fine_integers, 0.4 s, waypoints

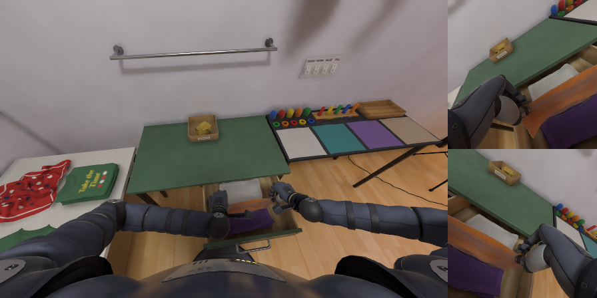R 375 -221 892, 5 14 -99, 99 15 7, 0, tips 15 34 124, 22 49 125, 6 51 126, -13 47 121, -27 49 109. L 341 -7 892, 9 -13 -99, -99 -15 -7, 0, tips 17 -33 124, 21 -48 125, 3 -44 124, -13 -47 122, -27 -49 110. Base. Head 0 52. Camera 125 0 1566, 62 0 -79, 0 -100 0
37455,-22099,89207,-20033,-23369,-2146,43,1451,3418,12414,2199,4864,12515,616,5059,12612,-1252,4702,12143,-2736,4895,10911,34091,-734,89172,23345,-20247,2409,0,1686,-3292,12351,2087,-4822,12496,300,-4441,12411,-1273,-4691,12177,-2710,-4915,10965,0,0,0,-7,9075

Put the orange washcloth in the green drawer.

29212,-23307,77897,-19605,-22679,-731,0,1981,6979,10699,1810,2869,11504,503,3830,11958,-1266,4751,12147,-2753,4912,10923,25916,-1984,77851,22819,-19569,1124,54,1926,-6470,10937,1871,-2882,11507,524,-3701,12002,-1276,-4773,12192,-2746,-4955,10963,4,-1,1,12,9067
